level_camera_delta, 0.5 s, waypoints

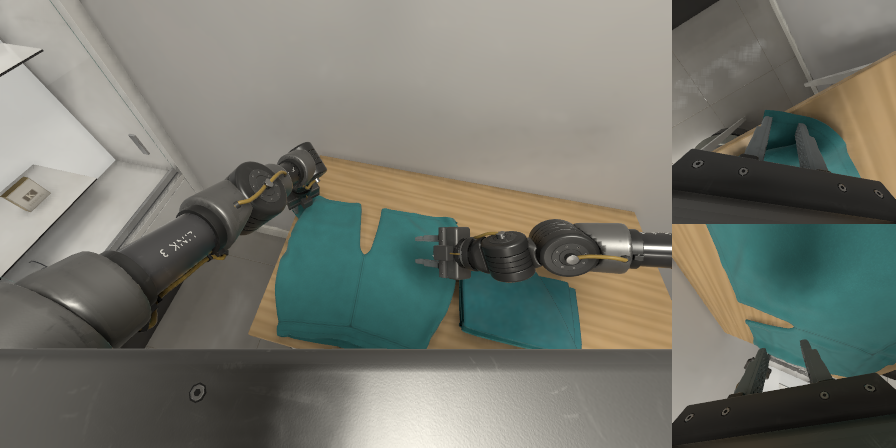R 214 598 297, -47 77 44, 0 50 -87, 45. L -119 741 532, -11 98 16, 83 0 56, 34. Base. Head 0 58. Camera 757, 0 85 53, 100 0 0

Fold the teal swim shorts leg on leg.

R500500501 L499500500500500500501 B500500500
